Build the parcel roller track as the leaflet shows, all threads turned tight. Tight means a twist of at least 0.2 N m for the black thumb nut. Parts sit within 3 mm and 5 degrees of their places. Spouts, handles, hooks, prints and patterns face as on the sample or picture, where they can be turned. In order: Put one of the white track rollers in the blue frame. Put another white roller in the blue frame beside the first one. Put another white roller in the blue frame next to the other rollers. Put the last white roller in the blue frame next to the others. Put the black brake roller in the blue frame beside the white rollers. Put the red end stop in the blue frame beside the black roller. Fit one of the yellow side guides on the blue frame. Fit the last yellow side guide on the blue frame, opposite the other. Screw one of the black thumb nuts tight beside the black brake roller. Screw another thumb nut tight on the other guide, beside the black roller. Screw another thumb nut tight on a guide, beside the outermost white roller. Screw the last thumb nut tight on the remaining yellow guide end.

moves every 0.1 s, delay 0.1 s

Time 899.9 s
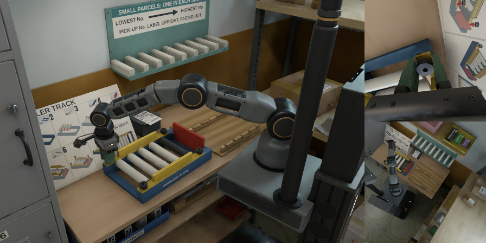C531 R429698510500600501450499586028e509620500

R501500500500555500500
R501500500500555500500
R501500500500555500500
R501500500500555500500
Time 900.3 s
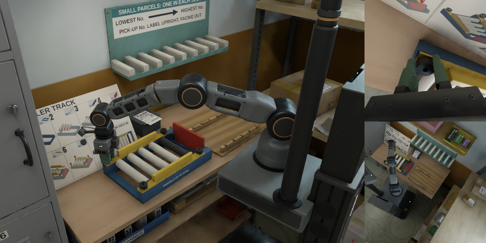C531 R429698510500600501526499596028e509620500

R501500500500554500500
R500500500500554500500
R500500500500555500500
R500500500500555500500
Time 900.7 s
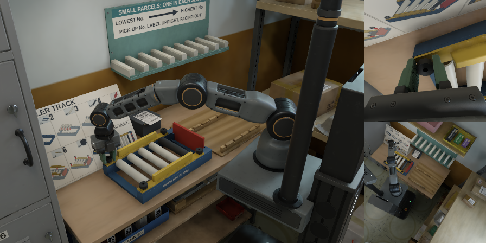C531 R430698510500600501587500550028e509620500

R500500500500555500500
R500500500500554500500
R500500500500554500500
R500500500500555500500
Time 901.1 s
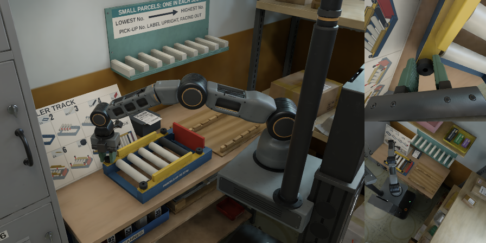C531 R430698510500600500596500474028e509620500

R500500500500555500500
R499500500500554500500
R499500500501552500510
R499500500501540500508
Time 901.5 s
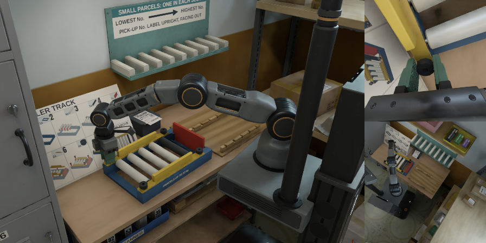C531 R430698510500600500550500413028e509620500

R499500500500525500500
R499500500500511501500
R500500500
hold
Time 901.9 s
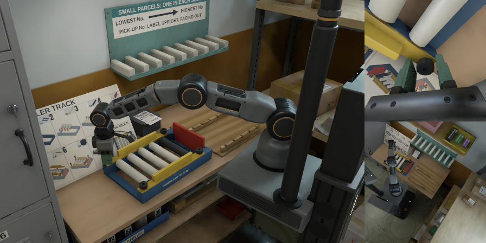C531 R429698510500600500511500401036e509620500

hold
hold
hold
R500500500500478499500
R500500500500456500500
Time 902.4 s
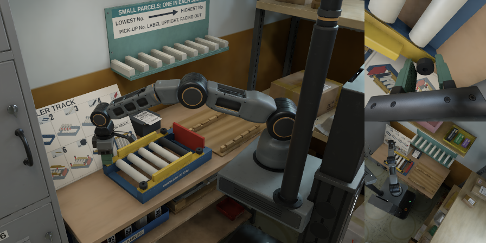C531 R430698510499600500511500401036e509619500

R500500500500446500500
R500500500500445500500
R500500500500445500500
R500500500500445500500
